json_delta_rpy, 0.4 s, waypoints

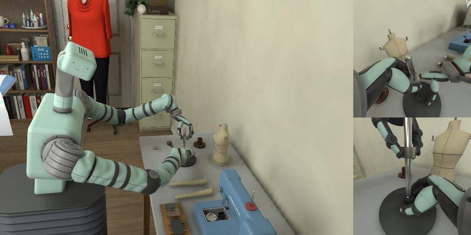R 585 186 28, -11 71 -70, 96 26 11, 45, tips 13 10 105, 18 69 105, 4 67 105. L 585 191 133, -14 -51 -85, -97 25 1, 20, tips 14 -23 104, 18 -55 105, 3 -56 105. Base. Camera 231 -1056 860, 21 88 -43, 98 -21 6

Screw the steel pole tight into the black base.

{"right": {"position": {"x": 0.5, "y": 0.3, "z": -6.3}, "rotation": {"roll": -0.2, "pitch": -0.2, "yaw": 0.1}, "grip": 0.57, "thumb": {"thumb_x": -8.1, "thumb_y": -1.0, "thumb_z": -1.1}, "index": {"index_x": 0.0, "index_y": 0.5, "index_z": 0.1}, "middle": {"middle_x": -1.2, "middle_y": 1.1, "middle_z": -0.1}}, "left": {"position": {"x": 2.8, "y": -0.6, "z": -0.2}, "rotation": {"roll": -0.9, "pitch": -0.3, "yaw": -43.3}, "grip": 0.06, "thumb": {"thumb_x": -2.0, "thumb_y": -12.9, "thumb_z": -3.0}, "index": {"index_x": -0.1, "index_y": 8.0, "index_z": -2.1}, "middle": {"middle_x": 0.9, "middle_y": 3.9, "middle_z": -0.8}}, "base": {"forward": 0.0, "left": 0.2, "turn_left": 0.0}}
